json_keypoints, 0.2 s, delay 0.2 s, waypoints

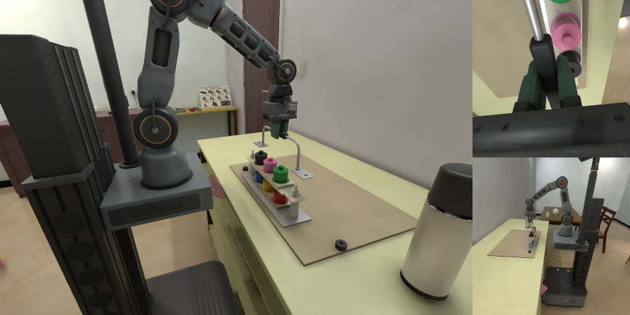R 426 -35 990, 0 0 -100, -100 0 0, 17. Base. Camera 90 -632 1181, 28 89 -37, 95 -31 -4
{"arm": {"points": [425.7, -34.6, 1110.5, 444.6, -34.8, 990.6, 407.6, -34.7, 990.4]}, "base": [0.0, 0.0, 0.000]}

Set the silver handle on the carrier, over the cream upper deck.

{"arm": {"points": [404.7, -29.0, 1096.8, 419.2, -28.7, 976.8, 389.8, -29.3, 976.9]}}
